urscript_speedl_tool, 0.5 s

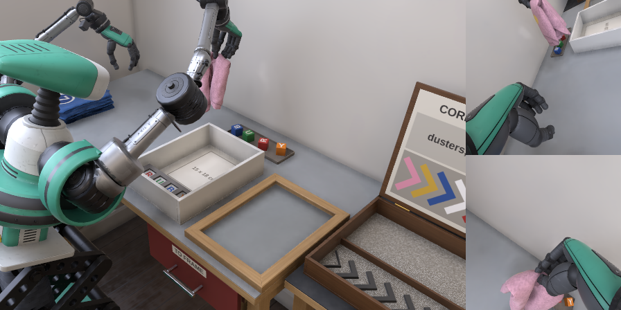R -39 580 1415, -23 97 7, 59 8 80, 0, tips 11 37 123, 21 47 125, 2 51 127, -13 48 122, -28 49 110. L -359 687 1551, 0 100 0, -100 0 0, 31, tips 15 -24 124, 21 -70 125, 4 -70 126, -12 -70 121, -28 -72 109. Base. Camera 873, 1 56 83, 100 -2 0

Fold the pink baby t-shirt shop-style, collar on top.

speedl(in_tool([0.000, 0.000, 0.000, 0.00, 0.00, 0.00]), a=5) # right
rq_move(255) # right
set_thumb([0.000, 0.000, 0.000]) # right
set_index([0.000, 0.000, 0.000]) # right
set_middle([0.000, 0.000, 0.000]) # right
set_ring([0.000, 0.000, 0.000]) # right
set_little([0.000, 0.000, 0.000]) # right
speedl(in_tool([0.000, 0.000, 0.000, 0.00, 0.01, 0.00]), a=5) # left
rq_move(173) # left
set_thumb([0.000, 0.000, 0.000]) # left
set_index([0.000, 0.000, 0.000]) # left
set_middle([0.000, 0.000, 0.000]) # left
set_ring([0.000, 0.000, 0.000]) # left
set_little([0.000, 0.000, 0.000]) # left
set_base([-0.090, -0.116, 0.000])
